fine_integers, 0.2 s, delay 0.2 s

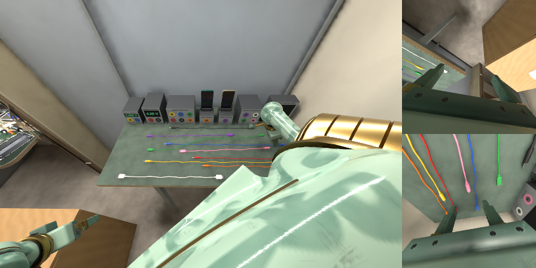R 180 -603 94, -24 -32 -92, 81 -59 0, 59. L 373 239 144, 40 -9 -91, 19 98 -1, 110. Base. Head -40 51. Camera 96 -48 660, 48 -40 -78, -64 -77 0
17991,-60305,9438,25951,13125,-5441,5937,37297,23899,14398,2575,27098,-679,11000,0,0,0,-6913,8940

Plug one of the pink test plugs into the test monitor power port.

17996,-60338,4746,25903,13072,-5380,2137,37307,23903,14392,2576,27099,-677,11000,26,-1,3,-6904,8937
